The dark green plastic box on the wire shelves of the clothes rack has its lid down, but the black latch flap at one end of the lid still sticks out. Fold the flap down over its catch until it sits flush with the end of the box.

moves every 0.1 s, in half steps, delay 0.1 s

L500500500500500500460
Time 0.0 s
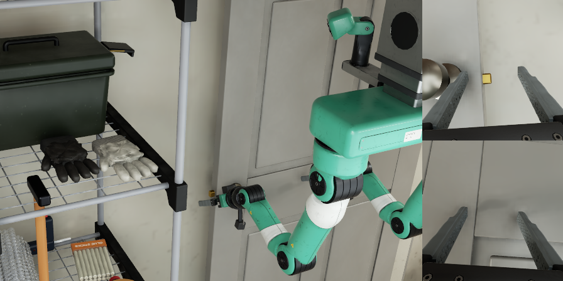C527 R606783747460554574412500452080e659762649 L518783699460554574412500452080e572762601

L498498499502500501460
L495494494506502502460
L490486487512502504460
L484474481520504507460
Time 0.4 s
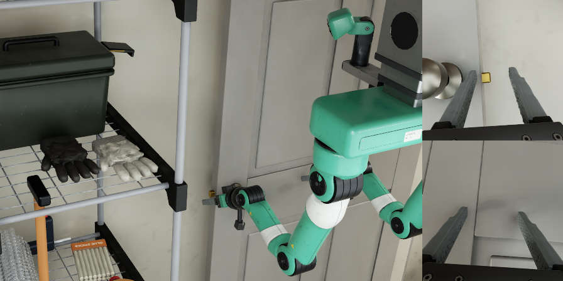C527 R606783747460554574412500452080e659762649 L518783698460551576412501453040e572763599

L477460478529504511460
L470450470535504516500
L465440469540502517500
L464432468543500519500
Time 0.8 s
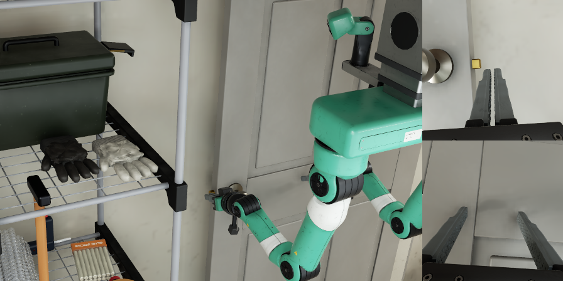C527 R606783747459554574412500452080e659762649 L513775694458533585411502455000e574765592

L463424473544496521500
L463418473543492522500
L459416475542488521500
L457416478539482521500
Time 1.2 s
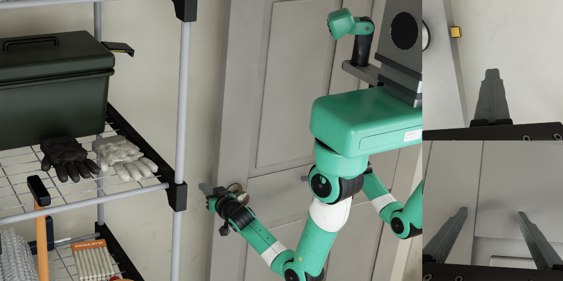C527 R606783747460554574412500452080e659762649 L507761689453505588412503453000e575765589

L454418481536476519500
L456420482533472519500
L462420481533470519500
L466420482532470521500
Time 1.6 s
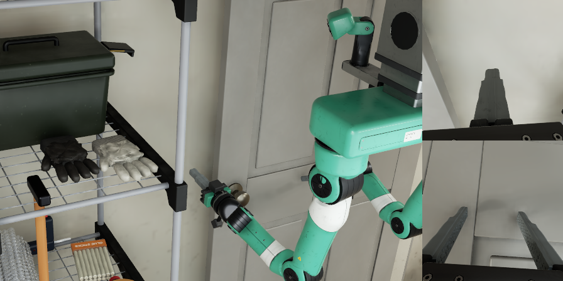C527 R606783747460554574412500452080e659762649 L499747686441481579419505441000e574765590

L470414483530470520500
L473408483531468518500
L473402480529466514500
L470400477530464510500
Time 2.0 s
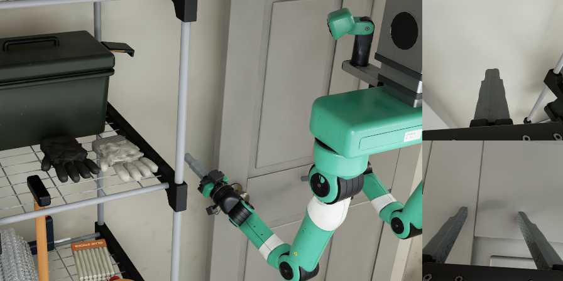C527 R606783747460554574412500452080e659762649 L494731683431461561431509428000e572764596

L463392475528462503500
L457388473525460496500
L456384472523460490500
L459382472519460484500
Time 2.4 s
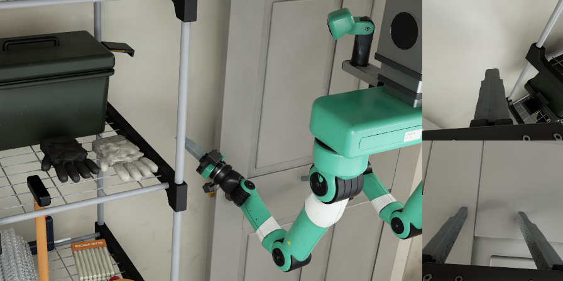C527 R606783747460554574412500452080e659762649 L487712678419453537450521416000e567760606

L463380470517462478500
L468378469513464472500
L471378466511468468500
L475378464508472466500
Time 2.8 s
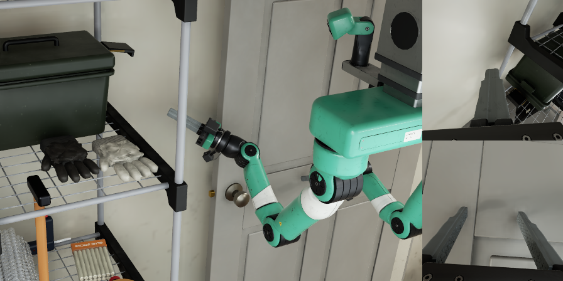C527 R606783747460554574412500452080e659762649 L480690673408464514473535410000e561749622

L474380461506474462500
L477380461504478461500
L477380458503480460500
L478382456501482461500
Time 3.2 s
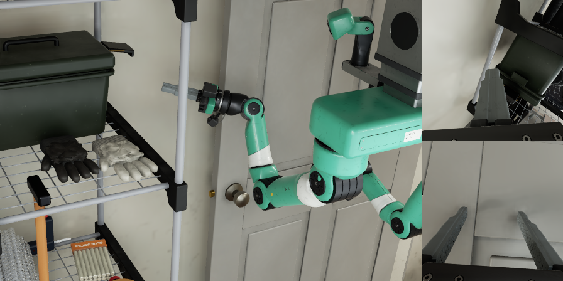C527 R606783747460554574412500452080e659762649 L476669666401486499495541409000e554728638

L479382452500484460500
L480384450498486459500
L482384447499490457500
L485386446498492456500
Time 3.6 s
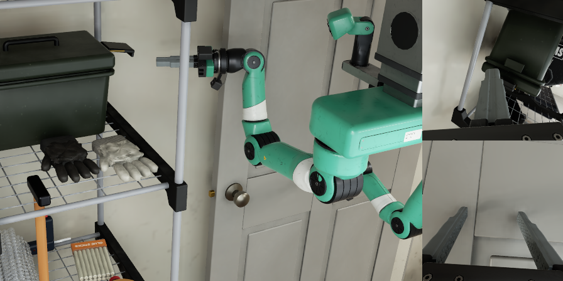C527 R606783747459554574412500452080e659762649 L472649657401511490513540409000e546698645

L488400449498494459500
L489418454497496463500
L491444466499498472500
L492466477497500480500
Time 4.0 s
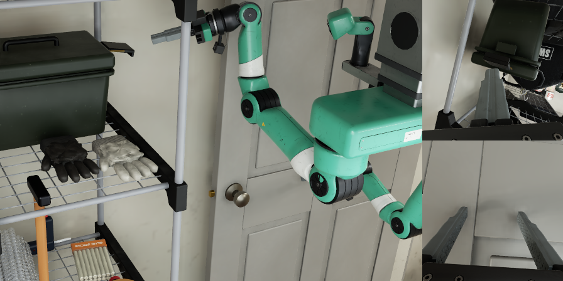C527 R606783747459554574412500452080e659762649 L470634649406533487525534409000e542668639

L496484489498500489500
hold
L498498499
hold
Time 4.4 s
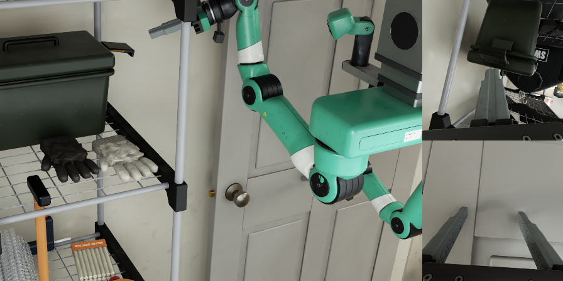C527 R606783747460554574412500452080e659762649 L469632648408537486526532409000e542662637

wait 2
L491498498
L480498497
L458498496
L441502496
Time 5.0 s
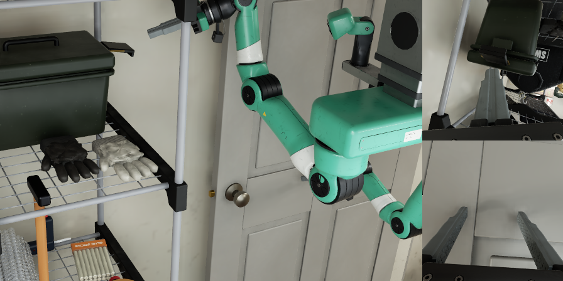C527 R606783747460554574412500452080e659762649 L467632648408537486526532409000e541661635

L434514495
L438528496
L458548499
L476562499
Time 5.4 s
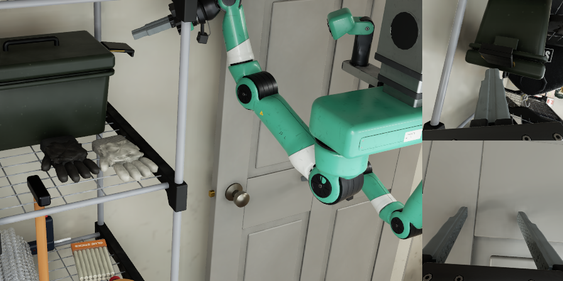C527 R606783747460554574412500452080e659762649 L456635647408537486527531409000e536661631

L484570495
L478572489
L469566482
L461556479
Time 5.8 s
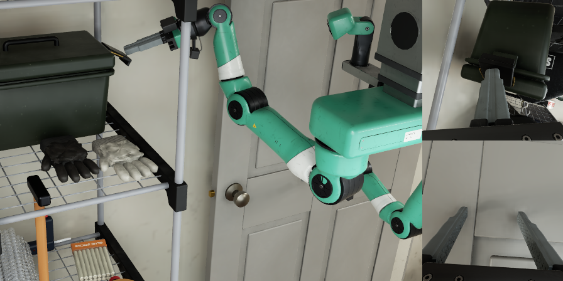C527 R606783747460554574412500452080e659762649 L452646646408537487526532409000e531675633

L460542477
L463528480
L472516484
L481508488
